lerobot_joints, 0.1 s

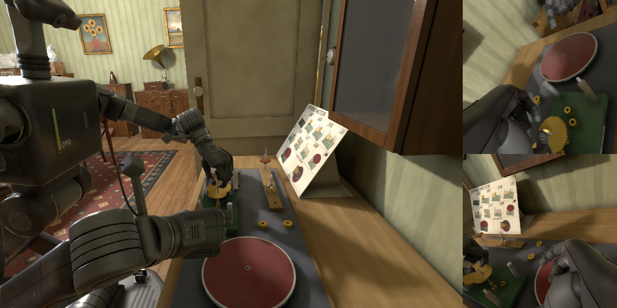R joints 27 31 11 102 81 -83 22, 496 -242 146, -11 81 -57, 99 14 0, 47, tips 15 4 124, 16 89 125, 6 44 74, -10 40 66, -22 39 60. L joints 65 24 -61 107 44 -73 25, 506 -20 100, 10 -4 -99, -70 70 -10, 6, tips 18 -32 106, 18 -62 108, 7 -44 74, -10 -40 66, -21 -39 60. Torso joints 202. Base. Camera 568 -627 431, -3 94 -35, 100 2 -3
{"right_j1.pos": 26.5, "right_j2.pos": 31.2, "right_j3.pos": 11.0, "right_j4.pos": 102.0, "right_j5.pos": 81.1, "right_j6.pos": -83.2, "right_j7.pos": 21.9, "right_grip.pos": 49, "right_thumb_x.pos": 15.5, "right_thumb_y.pos": 4.5, "right_thumb_z.pos": 124.4, "right_index_x.pos": 15.6, "right_index_y.pos": 89.0, "right_index_z.pos": 125.1, "right_middle_x.pos": 6.2, "right_middle_y.pos": 43.6, "right_middle_z.pos": 74.0, "right_ring_x.pos": -9.9, "right_ring_y.pos": 40.2, "right_ring_z.pos": 66.1, "right_little_x.pos": -21.5, "right_little_y.pos": 39.2, "right_little_z.pos": 59.6, "left_j1.pos": 64.8, "left_j2.pos": 23.5, "left_j3.pos": -60.9, "left_j4.pos": 107.3, "left_j5.pos": 43.6, "left_j6.pos": -72.9, "left_j7.pos": 24.6, "left_grip.pos": 7, "left_thumb_x.pos": 17.7, "left_thumb_y.pos": -31.6, "left_thumb_z.pos": 106.4, "left_index_x.pos": 18.4, "left_index_y.pos": -62.2, "left_index_z.pos": 107.9, "left_middle_x.pos": 6.5, "left_middle_y.pos": -43.7, "left_middle_z.pos": 74.1, "left_ring_x.pos": -10.2, "left_ring_y.pos": -40.4, "left_ring_z.pos": 65.7, "left_little_x.pos": -21.3, "left_little_y.pos": -39.0, "left_little_z.pos": 59.7, "t1.pos": 201.9, "forward.pos": 0.0, "left.pos": 0.0, "turn_left.pos": 0.0}

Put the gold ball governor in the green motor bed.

{"right_j1.pos": 26.6, "right_j2.pos": 31.3, "right_j3.pos": 11.0, "right_j4.pos": 102.0, "right_j5.pos": 81.1, "right_j6.pos": -83.2, "right_j7.pos": 21.9, "right_grip.pos": 49, "right_thumb_x.pos": 15.4, "right_thumb_y.pos": 4.4, "right_thumb_z.pos": 124.4, "right_index_x.pos": 15.6, "right_index_y.pos": 89.2, "right_index_z.pos": 125.1, "right_middle_x.pos": 6.2, "right_middle_y.pos": 42.8, "right_middle_z.pos": 74.6, "right_ring_x.pos": -9.9, "right_ring_y.pos": 40.3, "right_ring_z.pos": 66.7, "right_little_x.pos": -21.2, "right_little_y.pos": 39.4, "right_little_z.pos": 59.5, "left_j1.pos": 68.0, "left_j2.pos": 22.7, "left_j3.pos": -59.1, "left_j4.pos": 108.1, "left_j5.pos": 46.7, "left_j6.pos": -76.6, "left_j7.pos": 25.1, "left_grip.pos": 7, "left_thumb_x.pos": 17.8, "left_thumb_y.pos": -31.6, "left_thumb_z.pos": 106.5, "left_index_x.pos": 18.4, "left_index_y.pos": -62.3, "left_index_z.pos": 107.9, "left_middle_x.pos": 6.5, "left_middle_y.pos": -43.9, "left_middle_z.pos": 73.7, "left_ring_x.pos": -10.2, "left_ring_y.pos": -40.1, "left_ring_z.pos": 65.9, "left_little_x.pos": -21.6, "left_little_y.pos": -39.1, "left_little_z.pos": 59.9, "t1.pos": 201.9, "forward.pos": 0.0, "left.pos": 0.1, "turn_left.pos": 0.0}
